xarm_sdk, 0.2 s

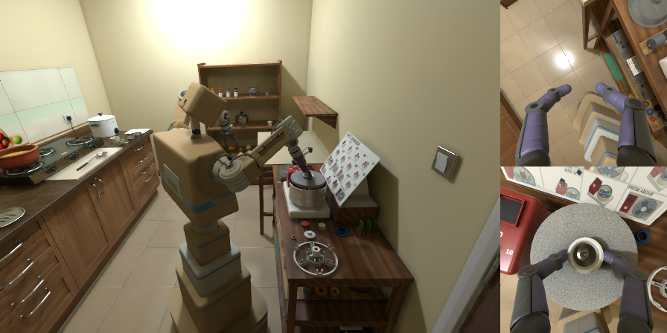R 555 -180 217, 43 -19 -88, -39 -92 1, 48, tips 0 -30 145, 0 35 146. L 401 339 282, 31 14 -94, 42 -91 0, 38, tips 0 27 146, 0 -27 146. Base. Camera -362 -916 822, 53 73 -43, 80 -60 -4
right.set_servo_cartesian([555.4, -179.6, 217.2, 179.3, -28.1, -22.9])
right.set_gripper_position(323)
right.move_thumb(0.0, -29.7, 145.0)
right.move_index(0.0, 34.8, 145.9)
left.set_servo_cartesian([400.6, 338.8, 282.0, 179.8, -19.9, 24.8])
left.set_gripper_position(255)
left.move_thumb(0.0, 27.3, 146.2)
left.move_index(0.0, -27.2, 146.4)
base.move(0.0, 0.0, 0.0)

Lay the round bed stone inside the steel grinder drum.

right.set_servo_cartesian([554.2, -179.1, 206.8, 179.3, -28.2, -22.9])
right.set_gripper_position(222)
right.move_thumb(0.0, 16.1, 119.0)
right.move_index(0.0, -30.1, 101.0)
left.set_servo_cartesian([400.5, 338.8, 282.1, 179.8, -19.9, 24.8])
left.set_gripper_position(259)
left.move_index(0.0, -27.8, 146.3)
base.move(0.0, -0.1, 0.0)
